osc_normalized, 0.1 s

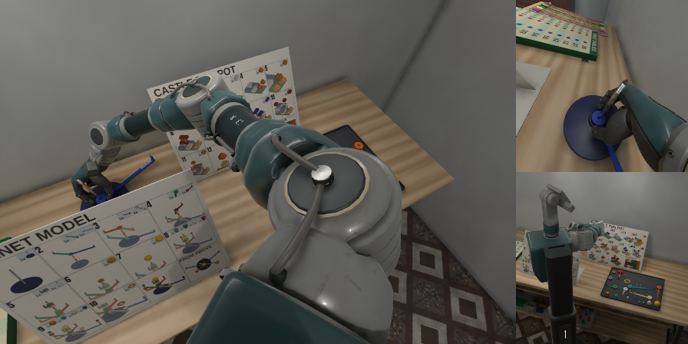R 647 -132 36, -19 25 -95, 82 57 -1, 33, tips 15 23 124, 24 71 125, 6 71 125, -10 40 65, -22 39 59. Base. Head -62 58. Camera 87 -65 696, 25 -47 -85, -88 -47 0

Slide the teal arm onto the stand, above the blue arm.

[0.000, 0.000, 0.013, 0.000, 0.000, 0.000, 0.50, 0.006, 0.038, -0.006, -0.006, -0.024, -0.006, 0.000, -0.019, -0.006, 0.000, 0.000, -0.010, 0.005, 0.000, -0.009, 0.000, 0.000, 0.000, 0.000, 0.000]
